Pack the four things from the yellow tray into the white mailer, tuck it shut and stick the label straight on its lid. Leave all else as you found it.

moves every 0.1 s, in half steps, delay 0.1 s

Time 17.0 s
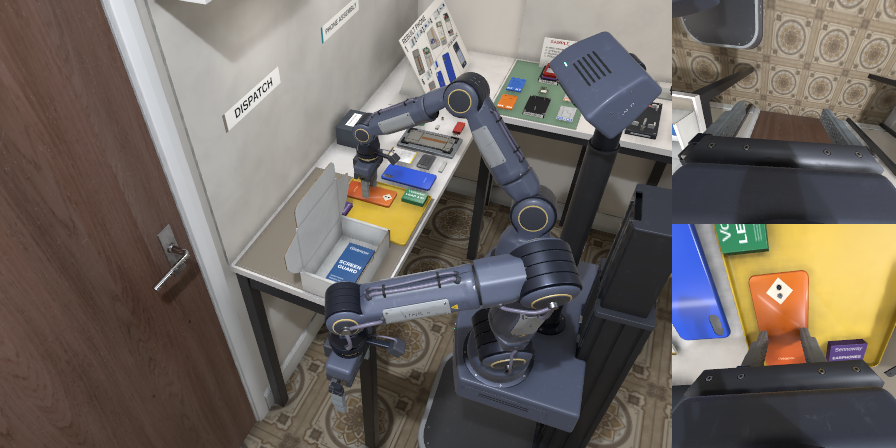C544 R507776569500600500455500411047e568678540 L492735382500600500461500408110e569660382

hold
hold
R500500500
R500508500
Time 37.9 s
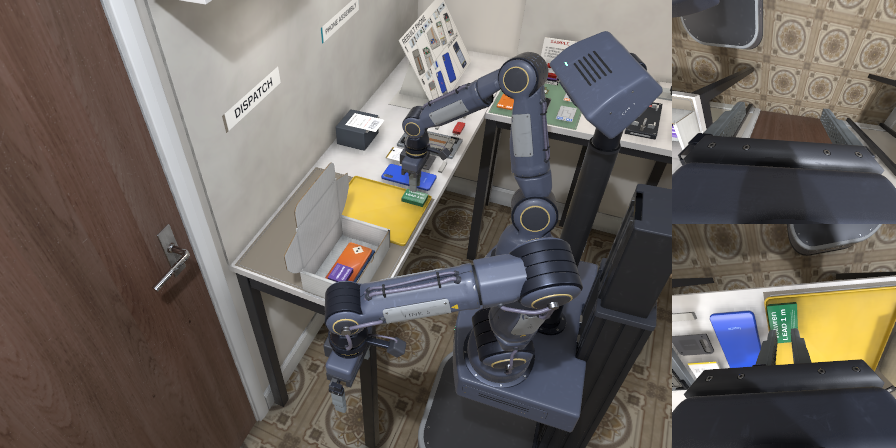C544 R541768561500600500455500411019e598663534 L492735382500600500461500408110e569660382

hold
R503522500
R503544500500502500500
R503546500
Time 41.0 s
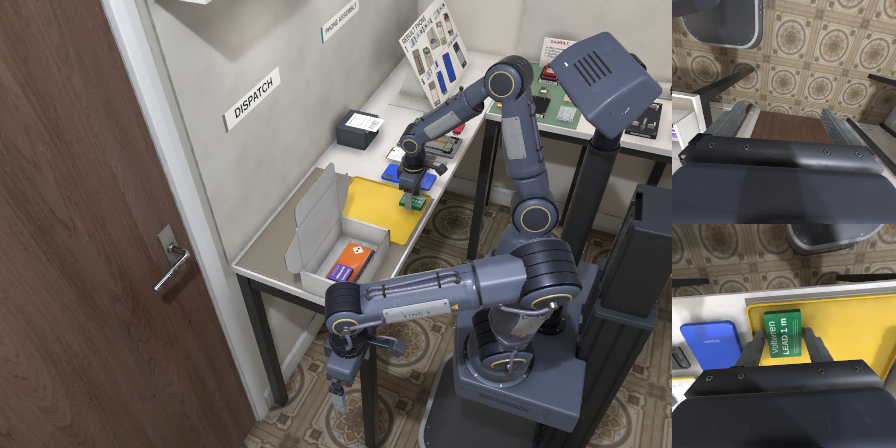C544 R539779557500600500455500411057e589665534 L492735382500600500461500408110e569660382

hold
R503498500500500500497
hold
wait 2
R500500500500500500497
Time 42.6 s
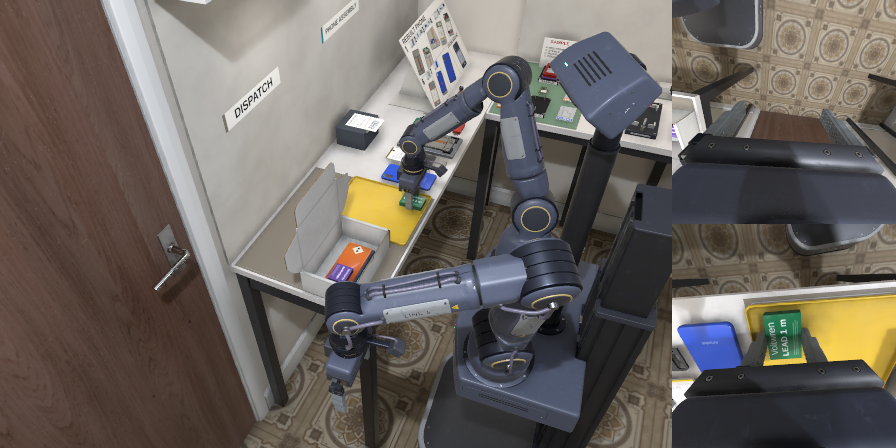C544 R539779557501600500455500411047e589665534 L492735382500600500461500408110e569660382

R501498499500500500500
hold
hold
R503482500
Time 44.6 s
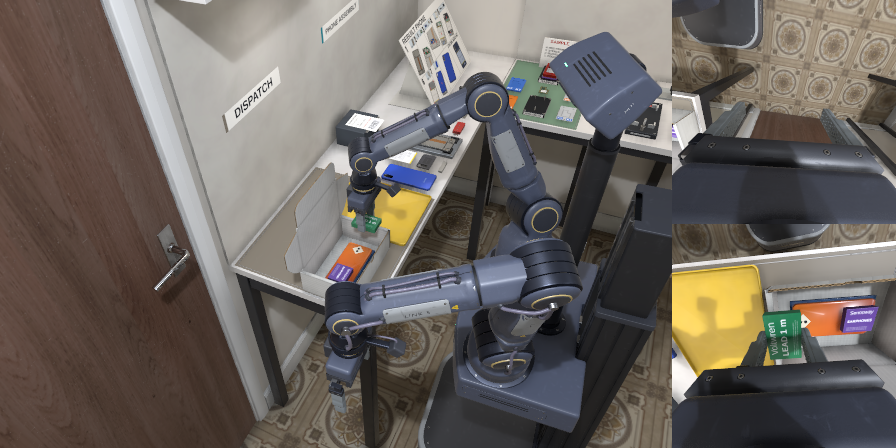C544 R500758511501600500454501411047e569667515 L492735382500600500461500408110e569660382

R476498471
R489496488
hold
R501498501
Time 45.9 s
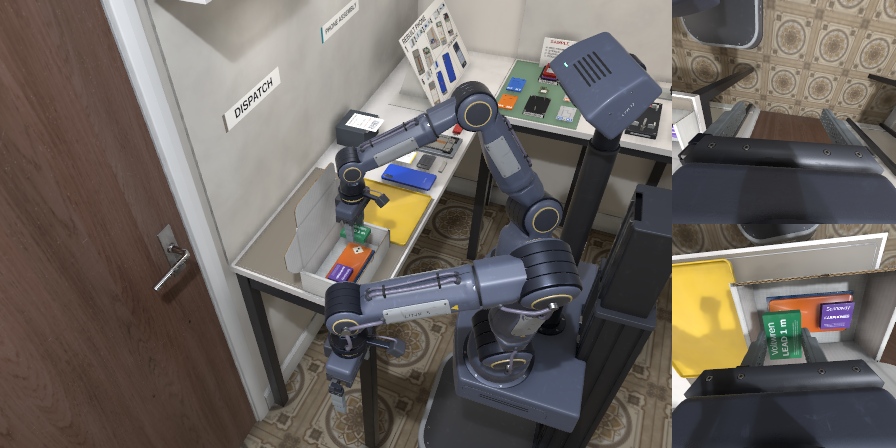C544 R495758506500600500454500411047e567668514 L492735382500600500461500408110e569660382

hold
R503530500
R503558500
R501570501
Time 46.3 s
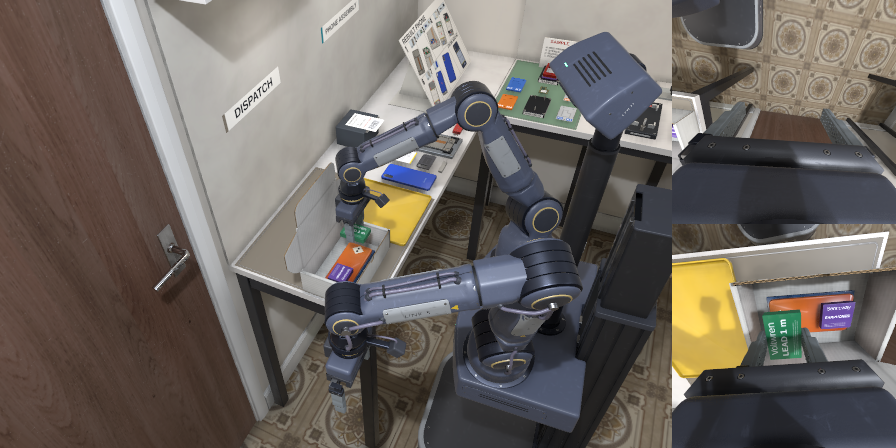C544 R495762506500600500454500411047e564670513 L492735382500600500461500408110e569660382

R501562501
R501548501
R503530500499498501510
R503514500
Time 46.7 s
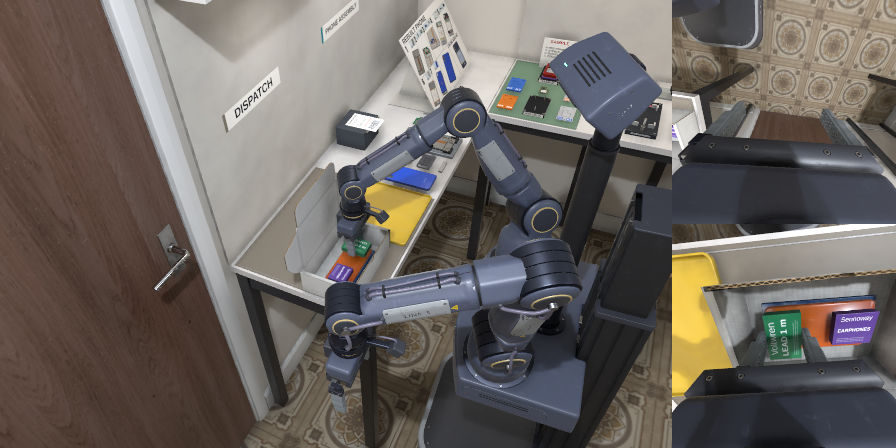C544 R495774506500600500454500411047e560673513 L492735382500600500461500408110e569660382

hold
hold
hold
hold
R501482501
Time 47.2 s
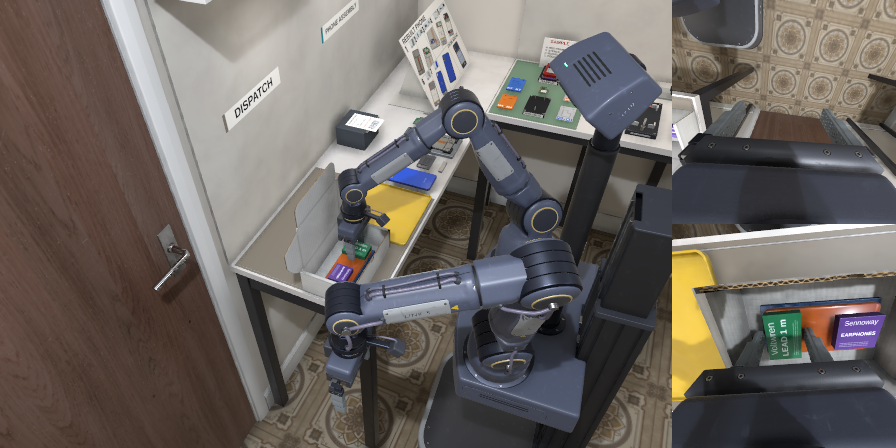C544 R495775506500600500455500411057e560673514 L492735382500600500461500408110e569660382

R501462501501498501500 L503498503500502500500
R503440503500488506500 L497496514503510500500
R504428507497476511500 L491496528506522503500
R505418517494468514500 L484496542507530504500
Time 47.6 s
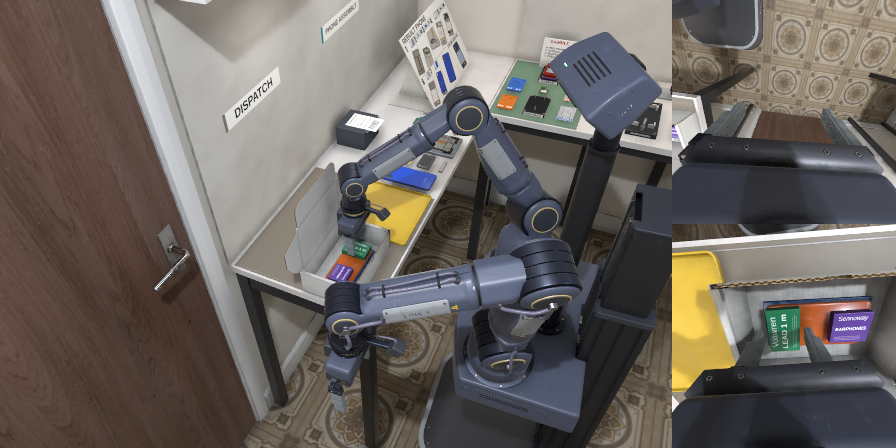C544 R495766506497600499460498408057e566669515 L491735384500600501457501410110e568660382

R507410529494466514473 L480494552508536503500
R507406540495466515500 L474494557508538503500
R506406544495466515500 L472492564510538505460
R504414548495466515500 L471492568510538505460
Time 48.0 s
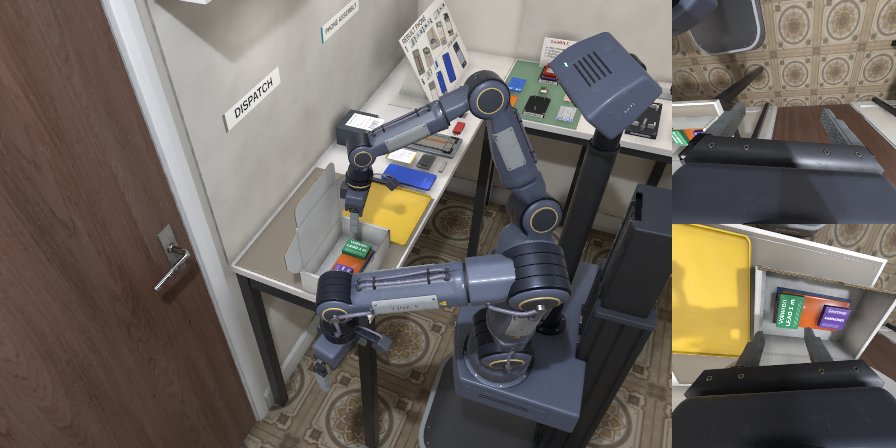C544 R496748513487599494484492402057e579664523 L486734394499600507435505424110e563660382

R503424550495466515500 L469492573511538503460
R498438548495466515500 L465492577511536503460
R497450544494464514500 L465492579510536505460
R496460542495464515500 L465492579510536505460
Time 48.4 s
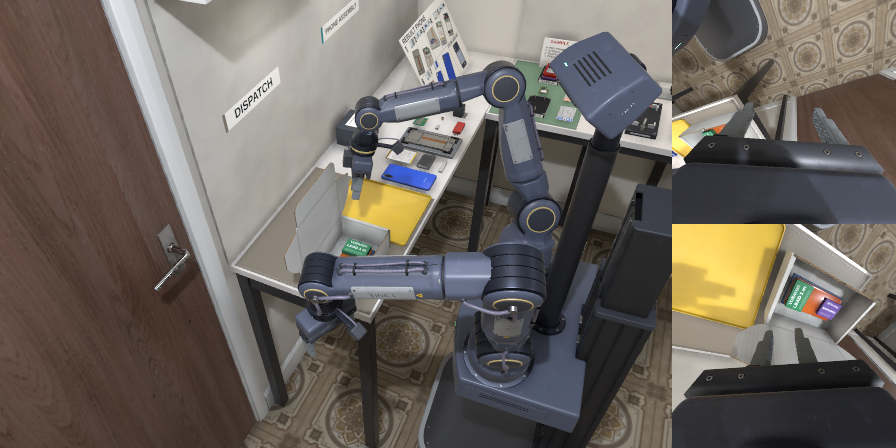C544 R496733522479597486510488401030e586664529 L479732410500599515417508445070e553662383

R496468539495464515500 L463492584510538505467
R496476537495466515500 L463490584510538505500
R495484535495466515500 L465492582510538505500
R495490532495466515500 L466492581511538503500
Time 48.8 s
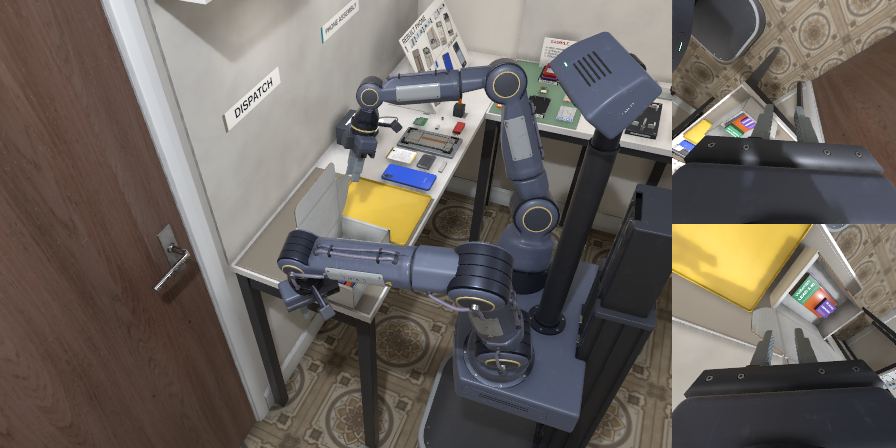C544 R495728530474594478533487407030e587665533 L472731425501598521406508467030e544663385

R496494531495464515500 L466492581511538503500
R496498528495464515500 L466490578510536505500
R498504527495464515500 L469492575510536505500
R496508525495466515500 L469492573510538505500
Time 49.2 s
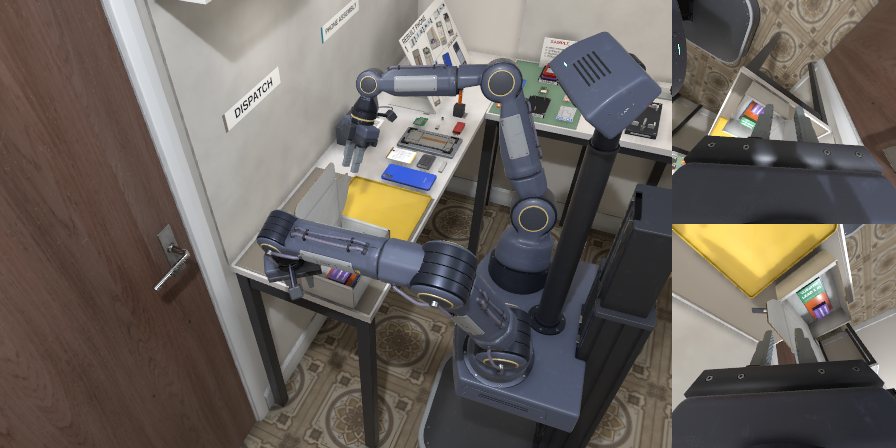C544 R493726537471589466559489420030e586668539 L464729443506596527400507497030e528669392

R498510524494466517500 L469492570510538505500
R498514521495466515500 L472492564510538505500
R499516520495466515500 L475492561510536505500
R500518514495466515500 L477494554508534503500
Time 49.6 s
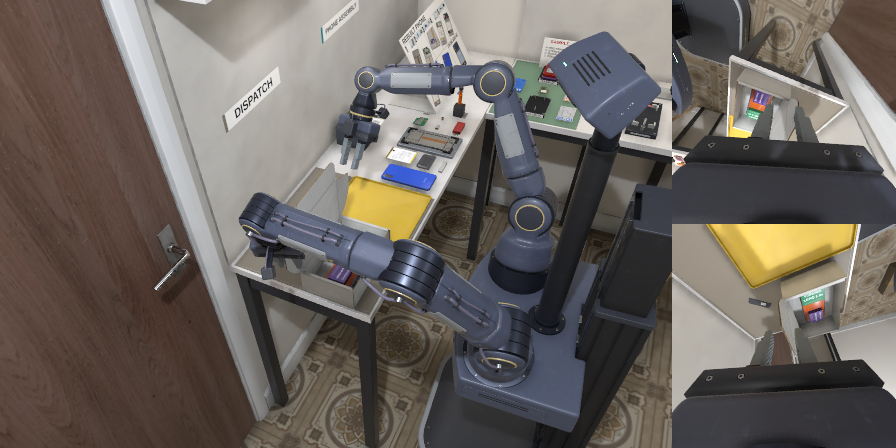C544 R492729542471585456578494438030e583672544 L457728458512594531403504525030e517675400

R502518511495472513500 L481496545508530503500
R503514506497480508500 L489496532507522502500
R503510500498486507500 L494496520504514502500
L498498510501508501500
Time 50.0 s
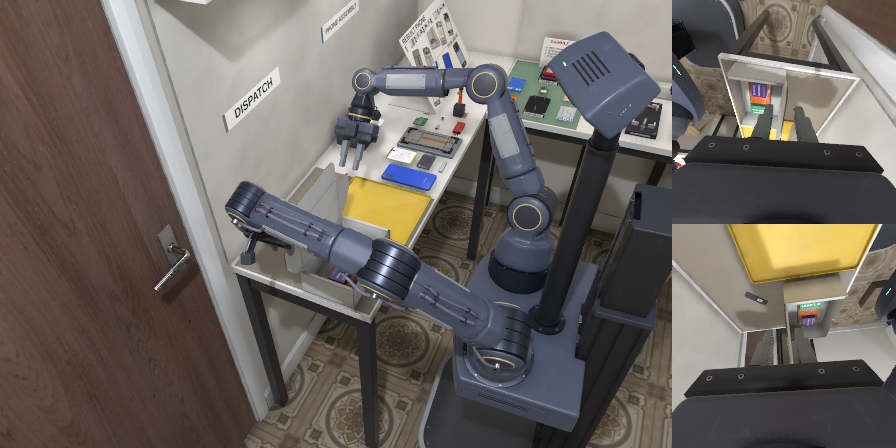C544 R492733544473581448588499453030e581676548 L453727466517593533410501543030e510681406

hold
L501498499
hold
hold
hold
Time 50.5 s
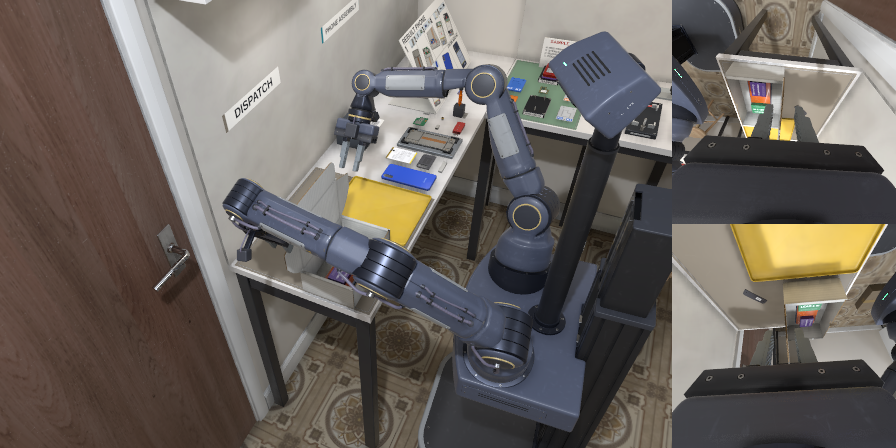C544 R492733544473581448589500455030e581676548 L453727467517593533411500545030e510681407

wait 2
R501498499 L503498497
R500498497
hold
L503498500
hold
R503502497 L503500500
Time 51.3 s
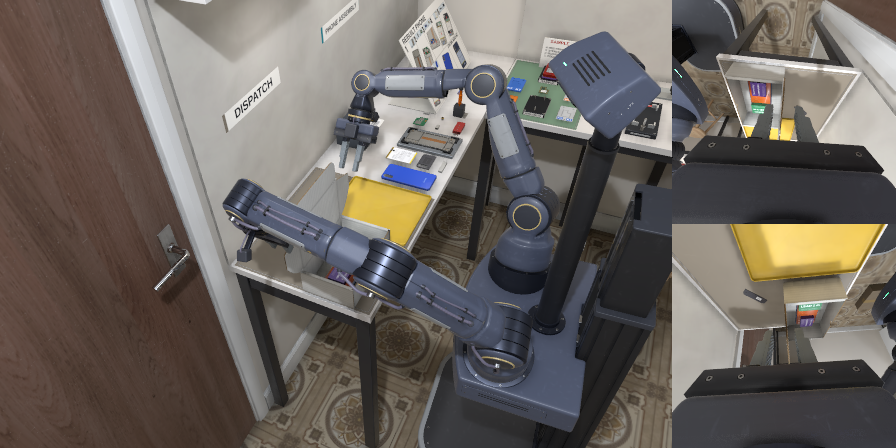C544 R492733544473581448589500455030e581676548 L453727467517593533411500545030e510681407

R500514489 L508514503
R498526480500498500492 L514530509500500500492
R494532476 L514538512
R492530477500500500500 L511536512
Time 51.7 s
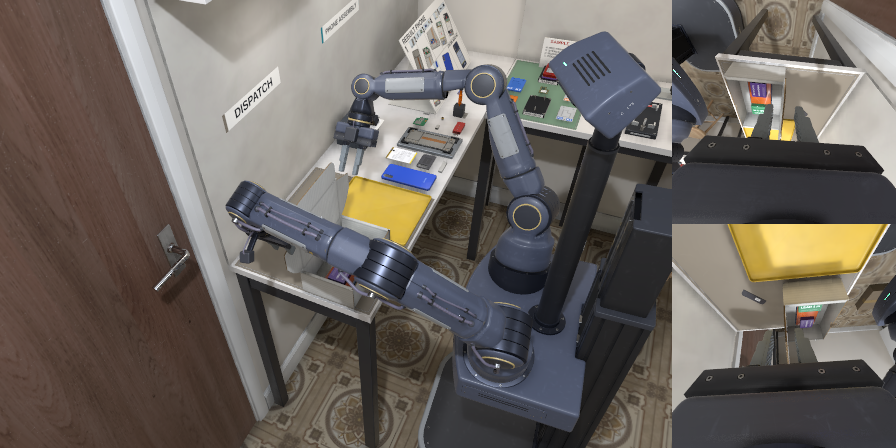C544 R491737541474581447589500455030e580676548 L455731468517593533411501545030e510681406

R494526481 L508530509
R496518484 L507522507
R499510493500500500494 L503510503501500501494
R500502497 L503502500
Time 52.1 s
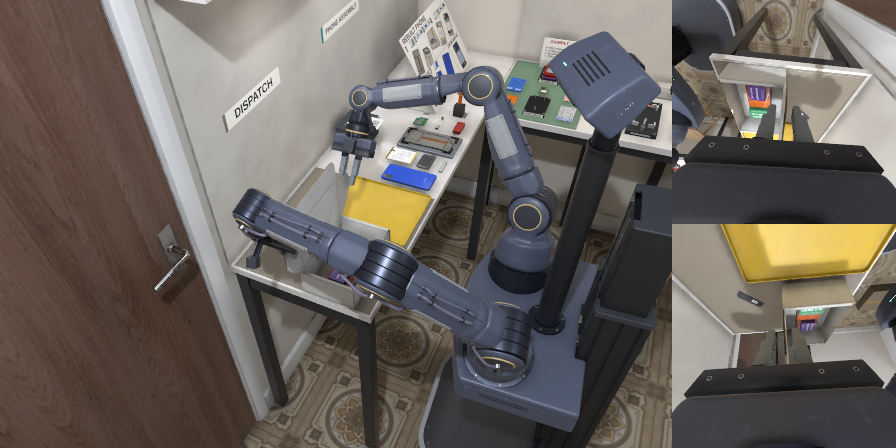C544 R490742538474581447589500455016e579677548 L456737470517593533411500545017e510681405

hold
R501498499500500500493 L501498499500500500493
hold
R501498499500500500497 L501498499500500500497
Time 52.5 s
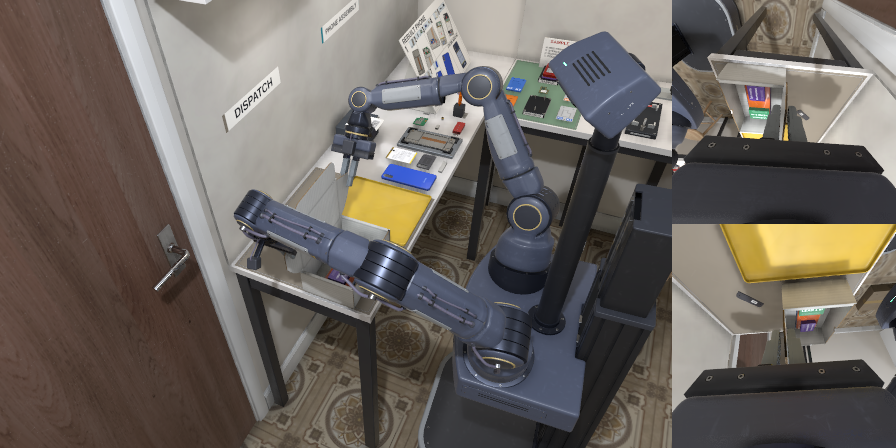C544 R490742538474581447589500455008e579677548 L456737470517593533411500545008e510681405

hold
R503498500500500500497 L503498500500500500497
hold
hold
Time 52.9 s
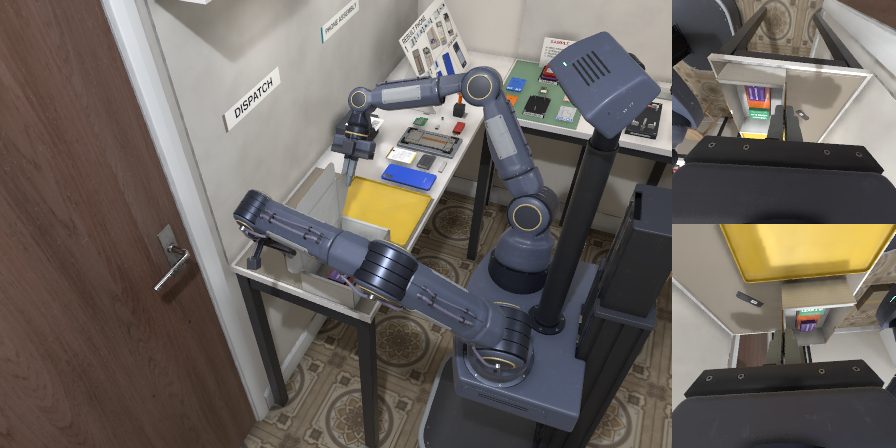C544 R490742538474581447589500455002e579677548 L456737470517593533411500545002e510681405

R507498496500512500500 L507498496500488500500
R510498493500524500500 L512498495500476500500
R515498489500534500500 L516498493500466500500
R515498489500536500500 L514498495500464500500
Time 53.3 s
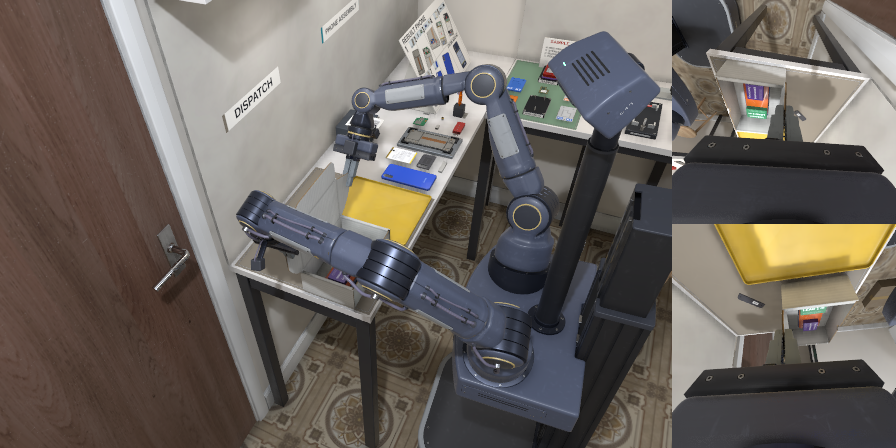C544 R491742537468581450584500445002e584673546 L457737470513593535406500535002e514677403

R516498488500538500500 L516498496500462500500
R515498486500540500500 L517498498500460500500
R513498485501540499500 L517498498500460500500
R512498486501538499500 L516498499500462500500
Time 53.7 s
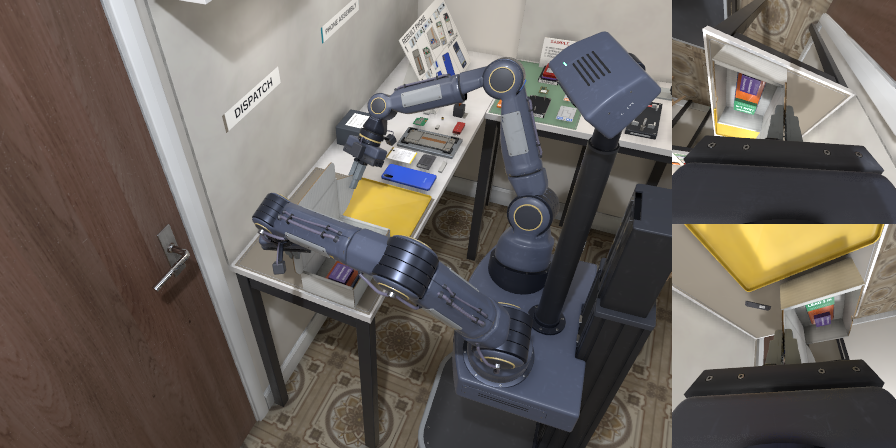C544 R494742535455580461565500424002e593667541 L460737469503593538400500507002e521672400

R510498485501538499500 L515498502500462500500
R512498483501538499500 L515498502500462500500
R509498483500538500500 L515498502500462500500
R508498482499538499500 L517498503500462500500
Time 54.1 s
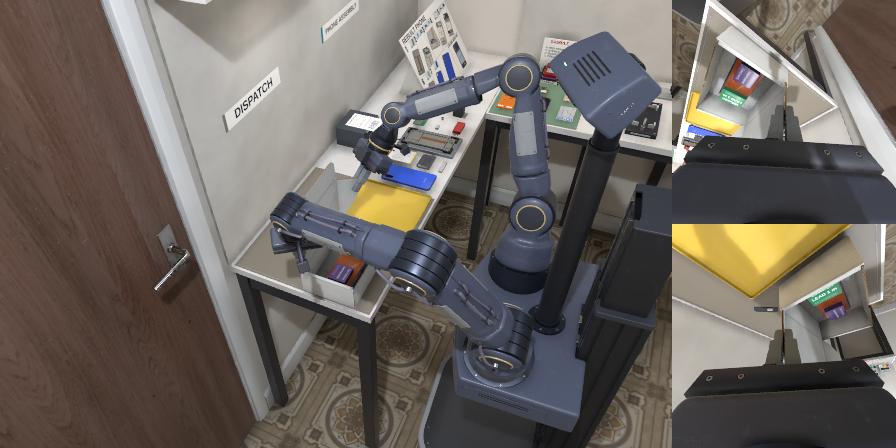C544 R496742532446581476542500409002e599663535 L463737469492593537402500480002e528668399

R506498483499538499500 L515498505500460500500
R505498482500536500500 L515498505500462500500
R505498482500538500500 L514498506500462500500
R504498480500540500500 L514498506500462500500
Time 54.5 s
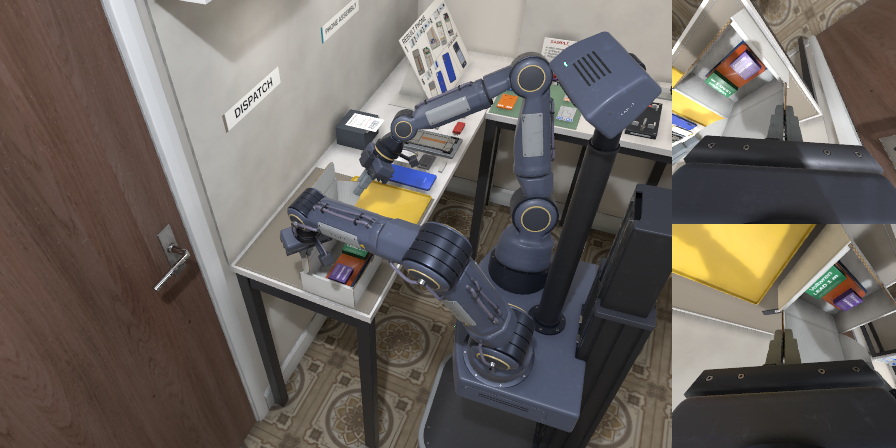C544 R497742529441581491515500401002e602661530 L465737470482593533412500453002e533665399

R502498482500538500500 L515498508500462500500
R501498480499538499500 L514500509500462500500
R499500482499538499500e483490458 L512500510500462500500
R499500482500538500500e479490454 L512500510500462500500
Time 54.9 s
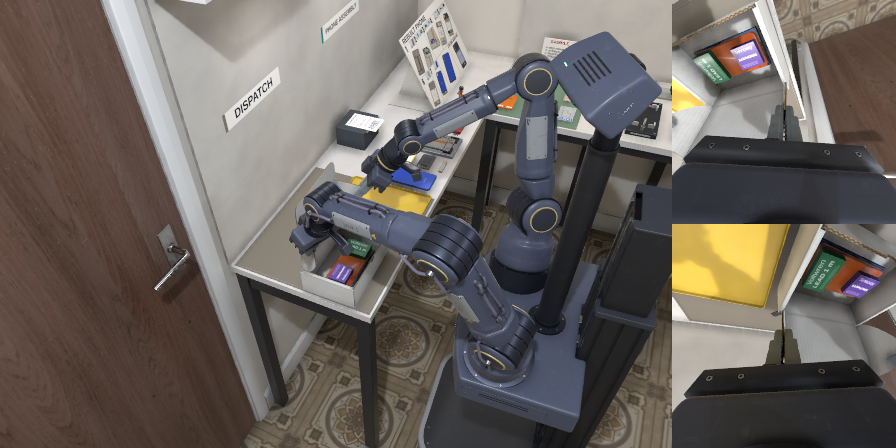C544 R497742525441581507487500401002e601659523 L468737472474593527428500431002e536663402

R501502480503538503500e482492454 L515500508504462504500
R504504480504538507500e483492453 L518502508507464507500
R506508480505534514500e488492443 L523506504509466513500
R509510481508530520500e490494433 L523508501512470519500
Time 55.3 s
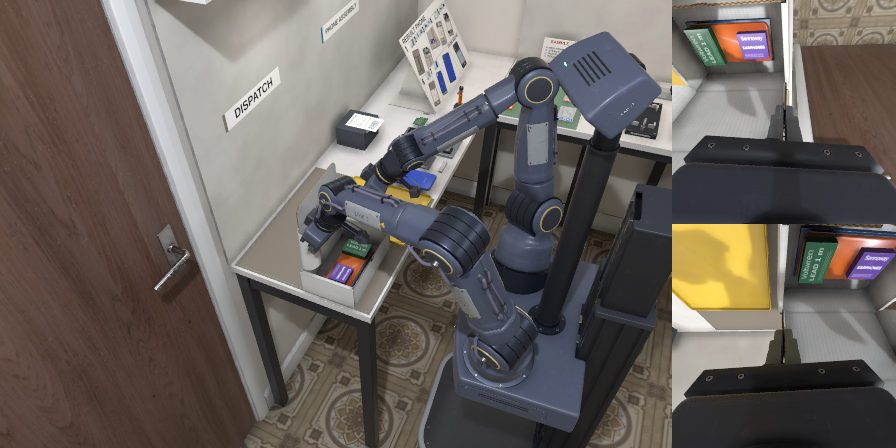C544 R497743521442578525461500408002e598657512 L471738474464591521449500414002e541661404

R513514485510520526500e494496423 L526512495515480525500
R516516488513510529500e498498404 L524514491516492526500
R517518492515504527500e498504404 L523516489515498527500
R519518494513502523500e490506436 L520516489512500524500
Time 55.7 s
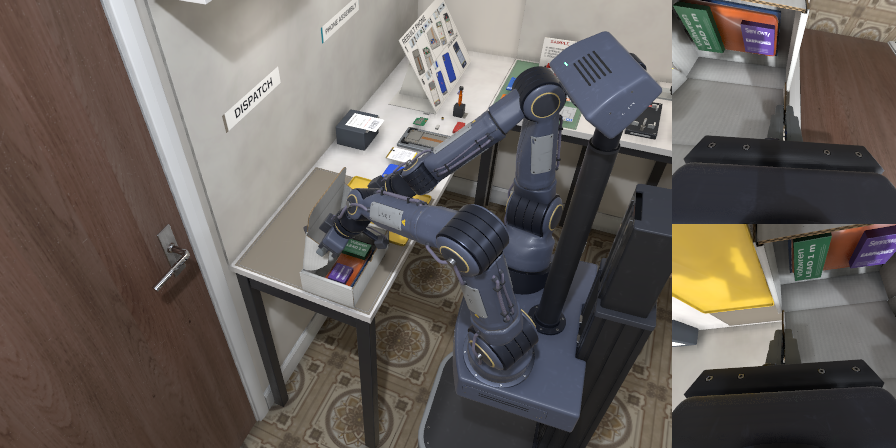C544 R499746518432563537451498413002e597657494 L475741473446580525459501409002e548659400

R516518496512502522500e478506482 L519516491511498523500
R513518496512500522500e465506497 L517518492512498522500
R512518495512500524500 L516518491512498524500
R512518495512502524500e444516481 L517520489512498524500
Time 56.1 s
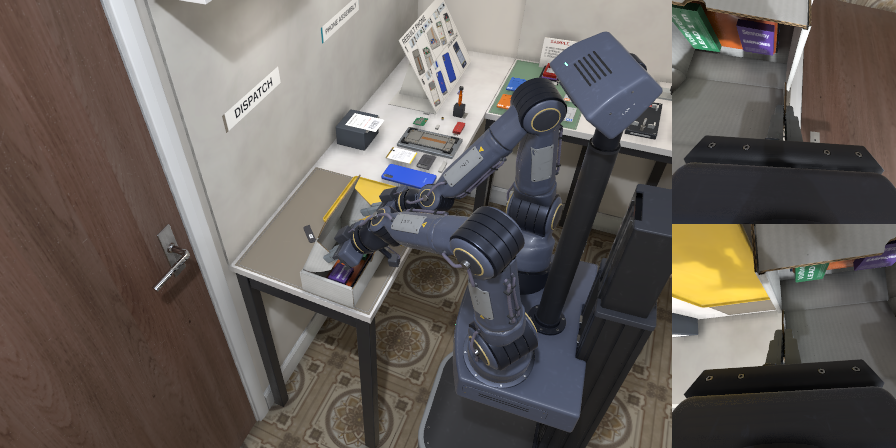C544 R502749517423548542451498413002e591658492 L479744471433567532459502409002e551658399

R512520495513502526500e429524476 L516522491512498524500
R510522496515502527500e411532487 L514524492513500526500
R510522496513500526500e399540523 L513524493513500526500
R507520496513500523500e395546554 L512522495512500522500
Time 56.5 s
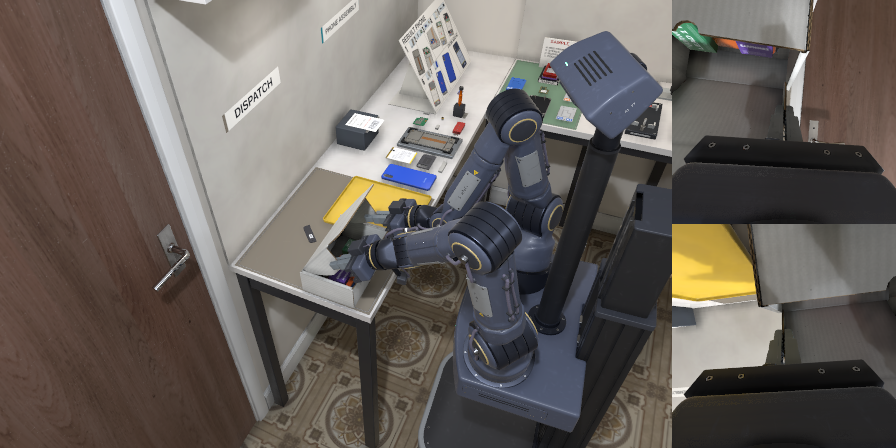C544 R504754516415527546452497412002e574664491 L482749469422550537458503409002e547659404

R504512499508500514500e426536555 L508514500508500514500
R503506500e464520531
Re493504510
R501498501500500500500
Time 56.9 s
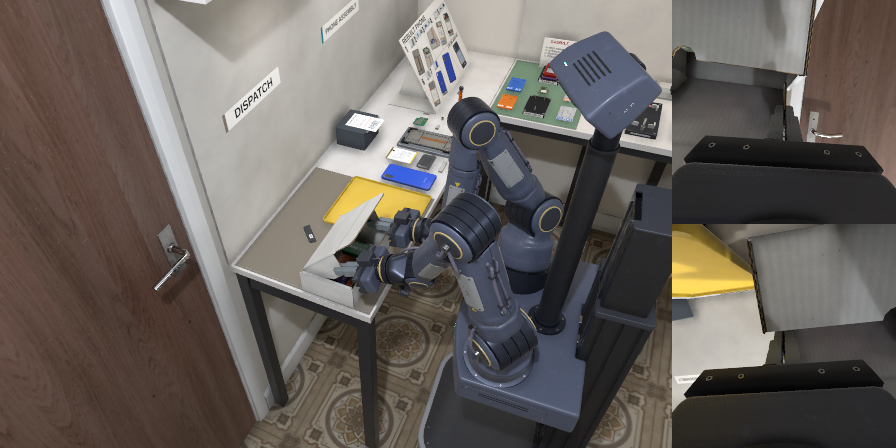C544 R504756515413517547452497412002e564669498 L483751469417540539458504409002e544660409

hold
hold
L501498501500500500516
hold
hold
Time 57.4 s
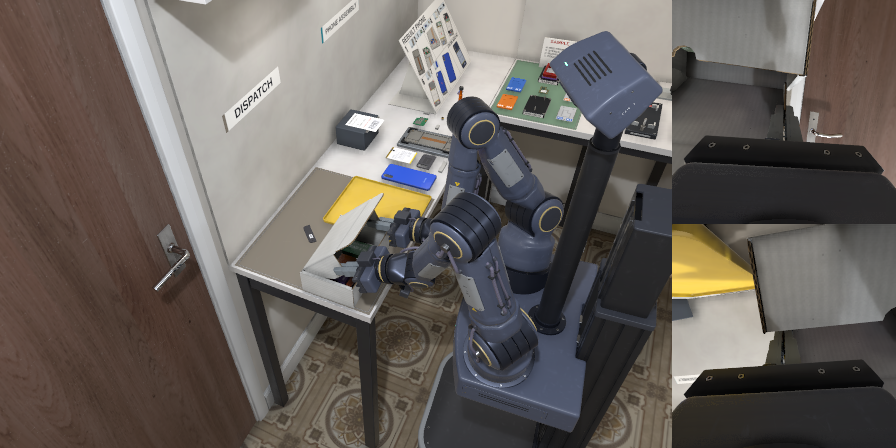C544 R504756515413517546452497412002e564669498 L483751469417540539458504409002e544660409

hold
hold
hold
L514492492
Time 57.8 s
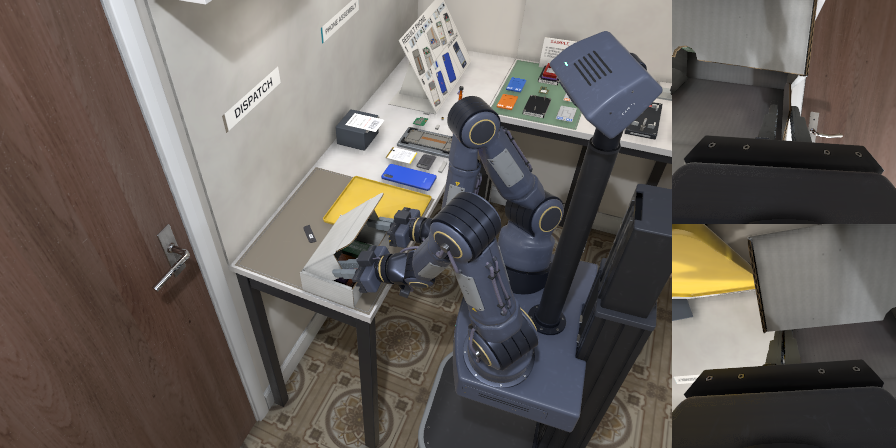C544 R504756515413518546452497412002e564669498 L483751469418541539458504409018e544660409

L537480481
L553468478493502498500
L552460482482504495500
L544456489475510491540
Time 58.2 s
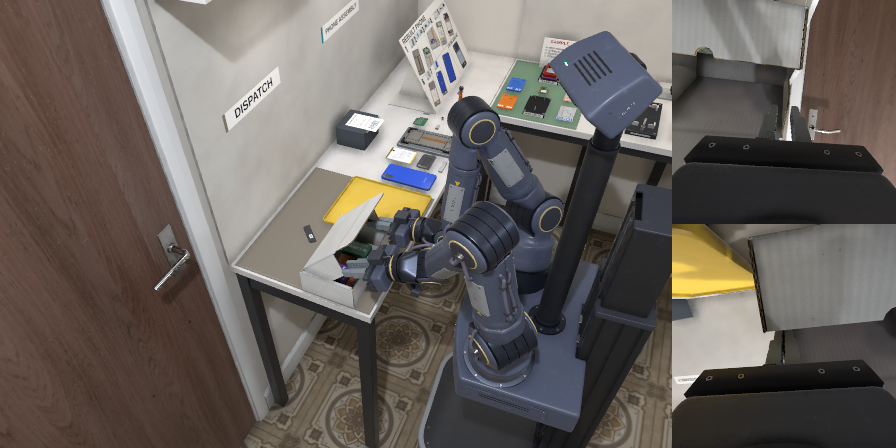C544 R504756515413518546452497412002e564669498 L491746465419544538457499410018e552658397

L541450494472518488540
L540448499472522488540
L537448501474524486540
L534452504474526484540
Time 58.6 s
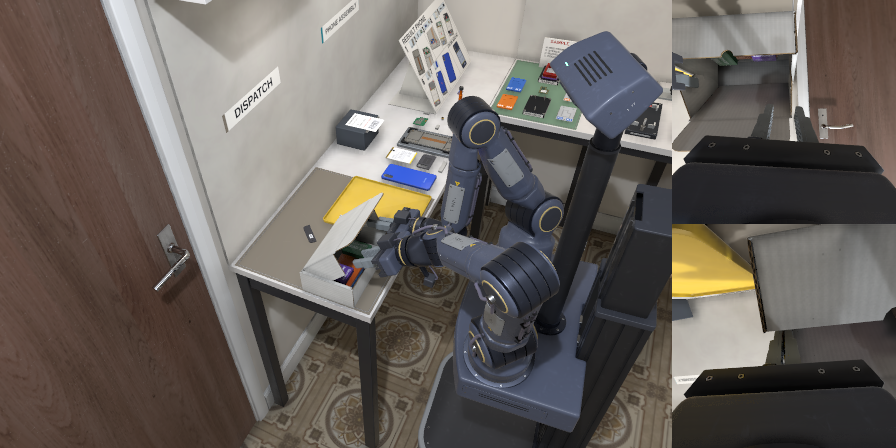C544 R504756515413518546452497412002e564669498 L499735465429558539444487418044e561662377

L528456507474528484537
L524460508474530484500
L519462509477530484500
L518466511477530484500
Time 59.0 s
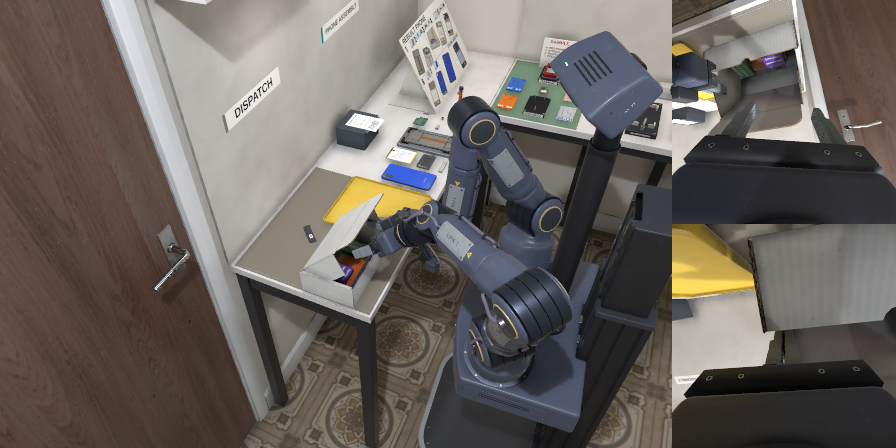C544 R504756515413518546452497412002e564669498 L504727466444572541427482434081e562665371

L515468513477532484500
L512472513479532484500
L508472514479532484500
L505474514478532485500
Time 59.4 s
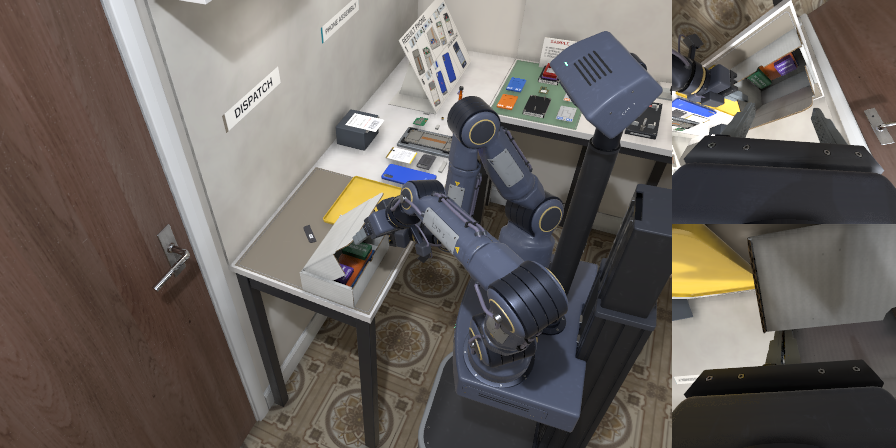C544 R504756515413518546452497412002e564669498 L506720469463584539413483455081e560663375

L502478517479532487500
L499482517481530485500
L497484517481532485500
L495488518481532485500
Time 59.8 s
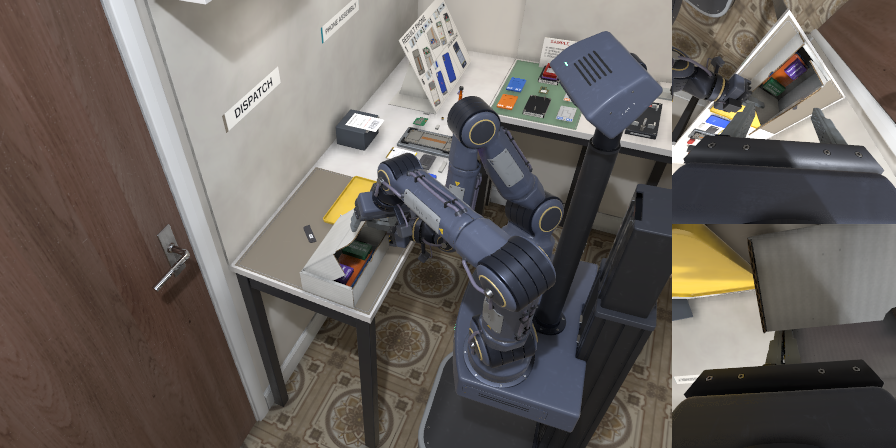C544 R504756515413518546452497412002e564669498 L506716472481593532403488478081e558659386

L491490519481532485500
L487494521479532487500
L485496522481532488500
L482502525482534487500
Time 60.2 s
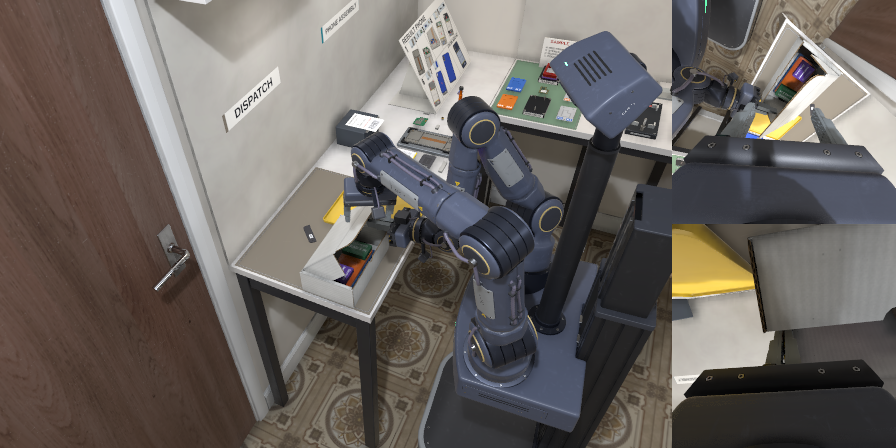C544 R504756515413518547452497412002e564669498 L503715476495597523400495499081e554658398

L478506526482532487500
L474510527481532488500
L469516529481532488500
L466522531483532488500
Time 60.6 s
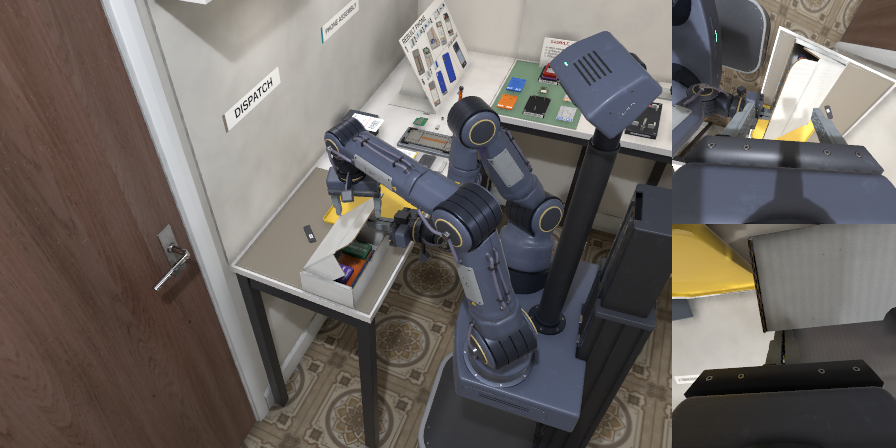C544 R504756515413518547452497412002e564669498 L497717482510599507404508526081e543661420

L462530533482530489500
L461534531483526491500
L465534527488520492500
R501500499 L483528514493512496500e482528542
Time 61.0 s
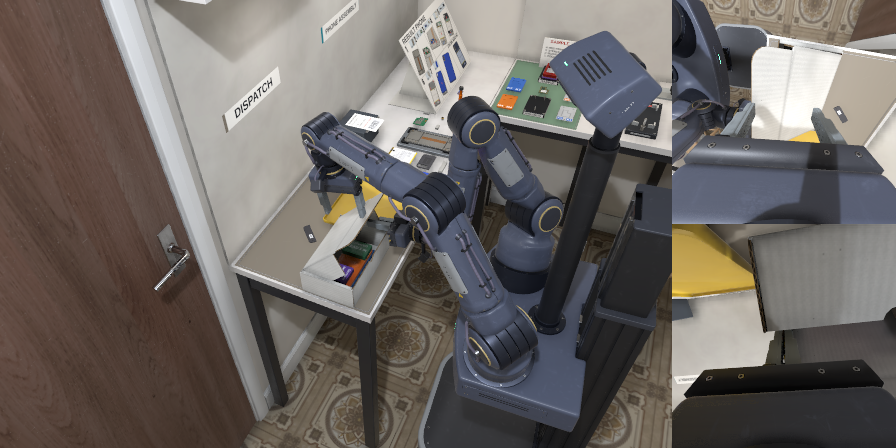C544 R504756516413518546452497412002e564669498 L489724489518598493411519542081e532670436

L508528500e502504511
L524530491499502501500
L529534484
L526538487
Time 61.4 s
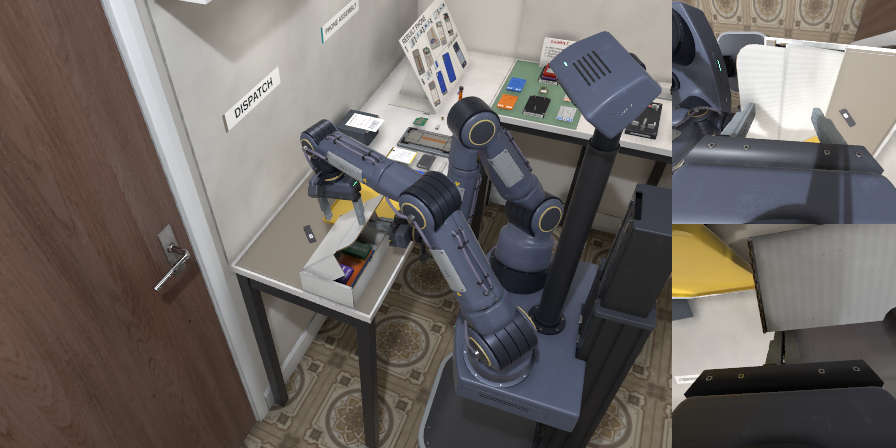C544 R504757515413517547452497412002e564669498 L492731488518598491412520544081e534669435

L519544491
L510550493
L500552500
L488550505
